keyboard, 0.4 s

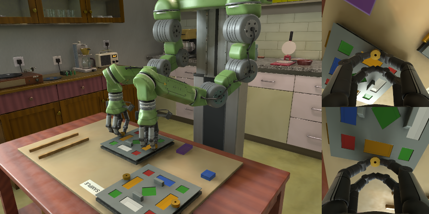R -201 431 1018, -1 100 0, -48 0 -88, 17, tips 18 -16 146, 18 16 146, -18 6 142, -18 -5 142. L -58 432 883, 0 100 0, -19 -1 -98, 17, tips 19 16 146, 18 -17 146, -18 -5 142, -18 6 142. Base. Camera 480, -1 30 95, 100 3 0

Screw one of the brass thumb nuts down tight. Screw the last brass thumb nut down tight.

R> d6 w6 e26 thumb 0 -19 8 index 0 25 11 middle 0 13 6 ring 0 -13 6 L> d4 w7 e26 thumb 0 17 7 index 0 -26 11 middle 0 -13 6 ring 0 13 7
